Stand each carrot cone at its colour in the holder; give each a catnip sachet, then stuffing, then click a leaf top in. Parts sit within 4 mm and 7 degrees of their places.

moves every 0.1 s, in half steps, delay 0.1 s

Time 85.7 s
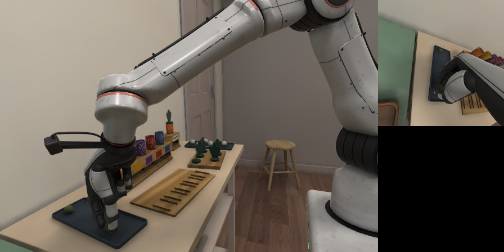C511 R447574365507599490439512578014t521546676i534581678m509583678r486557590l470556582e561464366

R529444579502508501500
R530446588504508501500
R527448592504508501500
R520452595504508501500
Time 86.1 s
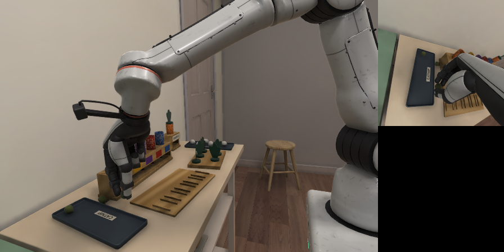C511 R453563383505599491443510582014t521546676i534581678m509583678r486557590l470556582e570459371

R514454598504510501500
R510458597504510501500
R505460601506508502500
R501462602506508502500
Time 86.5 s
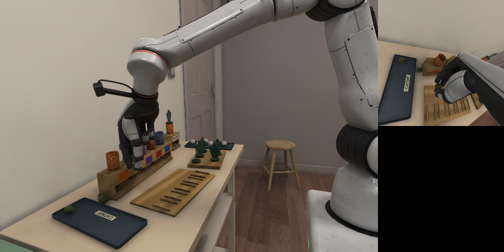C511 R455554404503600493449507586014t521546676i534581678m509582678r486557590l470556582e573458375

R496466602506508502500
R491470602506508502500
R488474603503508502500
R483476602503510502500
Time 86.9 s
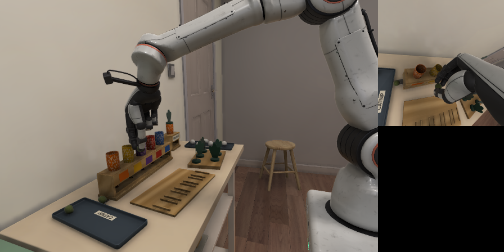C511 R452547427502600495454505589014t521546676i534581678m509582678r486557590l470556582e570459380

R479478598506508502500
R477484594506508502500
R482492578505506504500
R484502559505504504500
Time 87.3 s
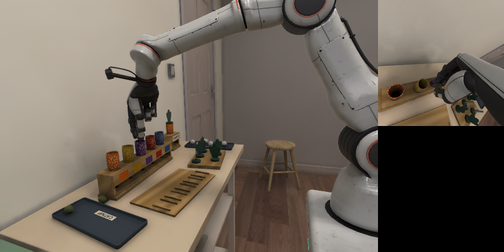C511 R448544447500600497459503591014t521546676i534581678m509582678r486557590l470556582e563464387

R491514531
R496526512
R500518500
hold
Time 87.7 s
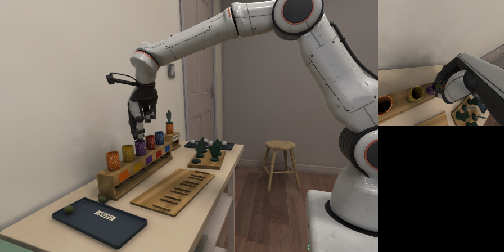C511 R446548451500600498460501591014t521546676i534581678m509582678r486557590l470556582e561465388

hold
hold
hold
hold
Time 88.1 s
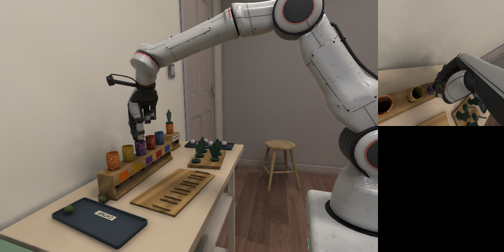C511 R446548451499600499460501591014t521546676i534581678m509582678r486557590l470556582e561465388

hold
R501500498
hold
hold
